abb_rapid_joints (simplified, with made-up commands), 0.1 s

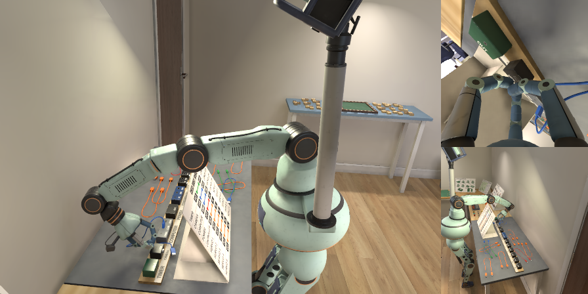R joints -17 83 34 8 103 81, 472 190 54, -71 -5 -71, 32 -91 -25, 0, tips 0 -11 136, -3 -1 126, -7 8 135. Torso joints 313. Base. Camera 191 1072 843, 6 -91 -41, -100 -8 4
MoveAbsJ [-16.8,82.7,34.0,8.0,102.6,80.6], v10, fine, tool0;
g_MoveTo 0.4;
Set_thumb [0.0,-10.6,136.0];
Set_index [-3.0,-1.4,125.8];
Set_middle [-6.7,8.2,135.5];
Set_torso [312.6];
Set_base [0.0,0.0,0.0];

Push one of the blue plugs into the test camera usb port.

MoveAbsJ [-16.8,82.8,33.9,8.0,102.7,80.6], v10, fine, tool0;
g_MoveTo 20.3;
Set_thumb [0.0,-25.6,145.0];
Set_index [22.0,12.6,145.8];
Set_middle [-21.7,14.2,145.5];
